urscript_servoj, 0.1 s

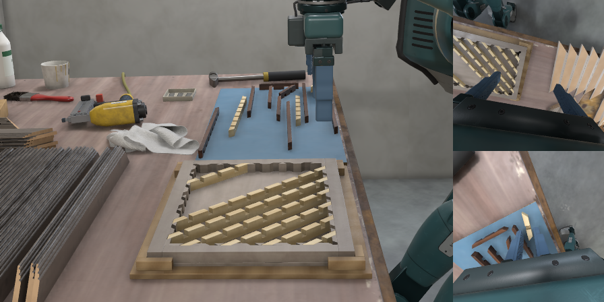R joints 85 92 -98 56 -82 79 67, 286 -731 66, 0 0 -100, -97 23 0, 22. L joints 1 97 22 114 106 -108 27, 328 420 266, 0 -1 -100, 1 100 -1, 110. Torso joints 361. Base. Camera 380 1418 516, 8 -95 -30, -100 -7 -4
servoj([1.4781, 1.6008, -1.7141, 0.9814, -1.4395, 1.3744, 1.1753]) # right
rq_move(204) # right
servoj([0.0260, 1.6847, 0.3773, 1.9895, 1.8563, -1.8801, 0.4772]) # left
rq_move(0) # left
set_torso([0.361])
set_base([0.000, 0.000, 0.0000])

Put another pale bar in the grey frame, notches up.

servoj([1.4393, 1.5736, -1.7433, 0.9467, -1.3913, 1.3298, 1.1655]) # right
